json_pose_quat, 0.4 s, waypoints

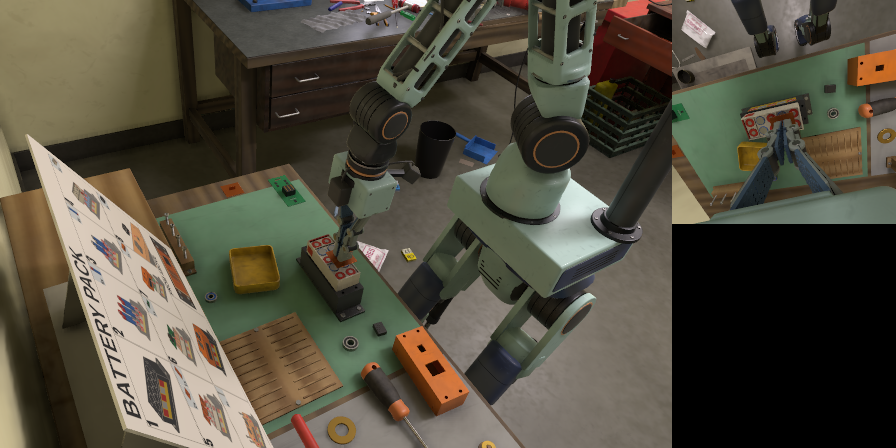R 366 -72 122, 4 -6 -100, -2 100 -6, 1. Base. Camera 790 469 795, -44 -60 -67, -85 51 11
{"arm": {"position": [0.366, -0.072, 0.122], "rotation": [0.022, -0.010, 0.999, -0.029], "gripper": 0.001}, "base": [0.000, 0.000, 0.000]}

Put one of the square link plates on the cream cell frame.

{"arm": {"position": [0.368, -0.064, 0.122], "rotation": [0.022, -0.007, 0.999, -0.025], "gripper": 0.000}}
